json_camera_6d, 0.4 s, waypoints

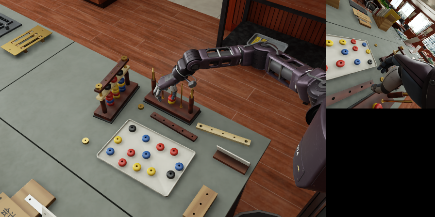R 13 -43 1215, 1 66 75, -100 5 -3, 39, tips 12 14 105, 20 65 106, 5 65 106, -8 34 55, -18 32 50. Base. Camera 1061, -1 -66 -75
{"arm": {"position": [0.013, -0.043, 1.215], "rotation": [0.058, 0.750, -0.659, -0.998, 0.053, -0.029], "gripper": 0.039, "thumb": [0.012, 0.014, 0.105], "index": [0.020, 0.065, 0.106], "middle": [0.005, 0.065, 0.106], "ring": [-0.008, 0.034, 0.055], "little": [-0.018, 0.032, 0.050]}, "base": [0.000, 0.000, 0.000]}

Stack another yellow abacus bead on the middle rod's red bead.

{"arm": {"position": [-0.022, 0.097, 1.158], "rotation": [0.159, 0.740, -0.653, -0.987, 0.124, -0.099], "gripper": 0.040, "thumb": [0.012, 0.014, 0.105], "index": [0.020, 0.065, 0.106], "middle": [0.005, 0.065, 0.106], "ring": [-0.008, 0.034, 0.055], "little": [-0.018, 0.032, 0.049]}, "base": [0.000, 0.000, 0.000]}
